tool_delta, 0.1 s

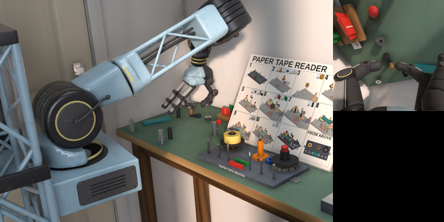R 65 575 1735, -11 99 10, -92 -6 -39, 32, tips 0 -29 158, 30 125 157, 0 26 160, -30 124 157. Base. Camera 621, -3 32 95, 100 9 0

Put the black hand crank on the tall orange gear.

R497496502502499500499t500500500i500500501m500499500r500500500 B500500500
